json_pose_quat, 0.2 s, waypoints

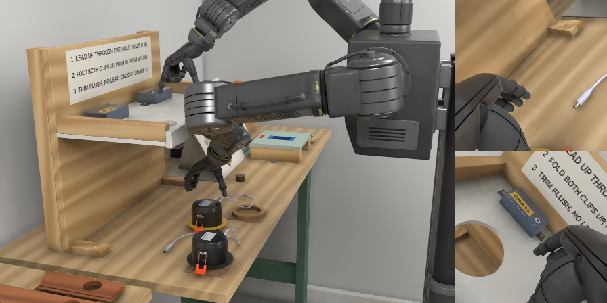R 535 3 358, 0 0 -100, 99 17 0, 60, tips 13 -11 103, 13 88 104, 6 37 62, -9 34 56, -18 33 50. L 504 -97 75, -2 -11 -99, -97 26 -1, 81, tips 13 11 103, 18 -90 103, 3 -91 104, -11 -91 101, -24 -87 86. Base. Camera 1 1207 588, 31 -91 -28, -95 -32 -1
{"right": {"position": [0.535, 0.003, 0.358], "rotation": [0.000, -0.644, -0.765, 0.001], "gripper": 0.060, "thumb": [0.013, -0.011, 0.103], "index": [0.013, 0.088, 0.104], "middle": [0.006, 0.037, 0.062], "ring": [-0.009, 0.034, 0.056], "little": [-0.018, 0.033, 0.050]}, "left": {"position": [0.504, -0.097, 0.075], "rotation": [0.043, 0.609, -0.791, 0.038], "gripper": 0.081, "thumb": [0.013, 0.011, 0.103], "index": [0.018, -0.090, 0.103], "middle": [0.003, -0.091, 0.104], "ring": [-0.011, -0.091, 0.101], "little": [-0.024, -0.087, 0.086]}, "base": [0.000, 0.000, 0.000]}

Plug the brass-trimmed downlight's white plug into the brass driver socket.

{"right": {"thumb": [0.013, -0.010, 0.103], "index": [0.013, 0.089, 0.104]}, "left": {"position": [0.522, -0.155, 0.060], "rotation": [0.083, 0.690, -0.715, 0.084], "gripper": 0.080, "thumb": [0.013, 0.012, 0.103], "index": [0.017, -0.090, 0.104], "little": [-0.024, -0.090, 0.085]}}
